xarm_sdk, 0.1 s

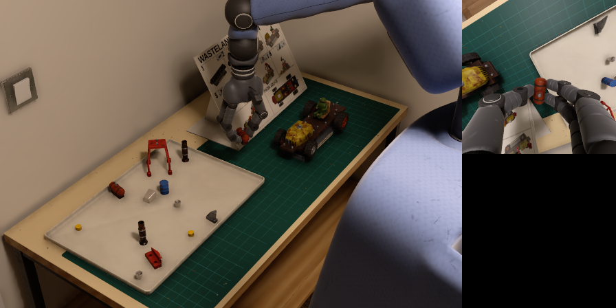R 843 -288 135, 0 0 -100, 24 97 0, 17, tips 0 -19 177, 15 21 178, -15 20 178. Base. Camera -299 648 1151, 63 -50 -59, -62 -78 -1
arm.set_servo_cartesian([843.5, -287.8, 135.0, 179.8, 0.0, 166.2])
arm.set_gripper_position(95)
arm.move_thumb(0.0, -19.3, 176.8)
arm.move_index(15.2, 21.1, 177.8)
arm.move_middle(-15.2, 19.5, 178.2)
base.move(0.0, 0.0, 0.0)

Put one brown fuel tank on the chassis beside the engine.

arm.set_servo_cartesian([844.4, -343.6, 141.3, 179.8, -0.1, 148.2])
arm.set_gripper_position(15)
arm.move_thumb(0.0, -10.4, 174.0)
arm.move_index(15.2, 15.2, 175.9)
arm.move_middle(-15.2, 11.9, 175.6)
base.move(0.0, -0.1, 0.0)
